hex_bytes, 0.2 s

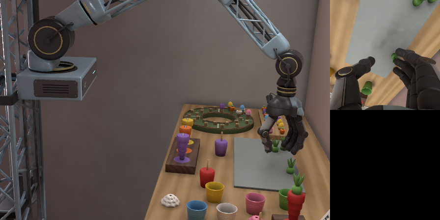R 400 532 1382, -1 100 1, 96 0 28, 53, tips 0 -40 176, 30 36 178, 0 36 178, -30 36 178. Base. Camera 636, 1 29 96, 100 -3 0

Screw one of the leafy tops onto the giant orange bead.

79790D85880A8037F3A7B800800800800800800800800800800800800800800800
